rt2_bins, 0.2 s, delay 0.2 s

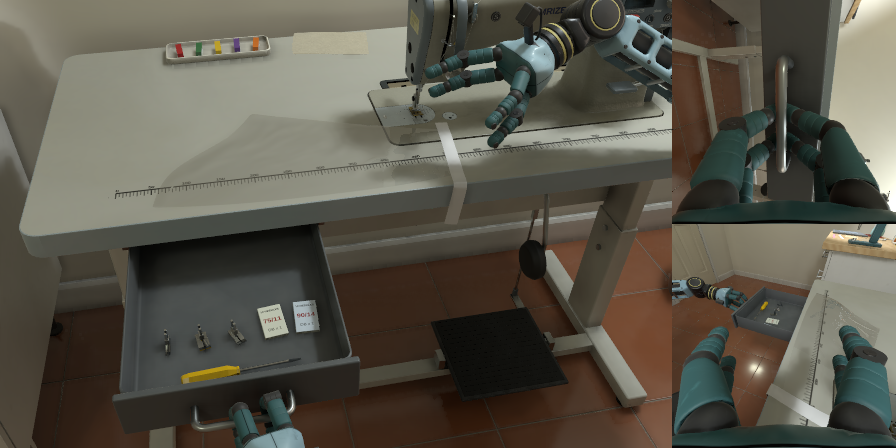R 532 -164 228, 44 83 -34, 89 -44 8, 112, tips 19 -66 131, 19 66 131, -19 66 131, -19 -66 131. L 567 274 23, 81 -53 -26, 18 -19 97, 0, tips 18 1 128, 19 -5 130, -19 -6 130, -19 3 128. Camera 241 580 680, 43 -63 -65, -83 -56 0

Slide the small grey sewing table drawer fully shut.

0 129 126 128 128 128 127 0 128 128 128 128 128 128 128 128 128 128 128 128 142 113 128 128 128 127 255 128 128 128 128 128 127 128 128 128 128 128 128
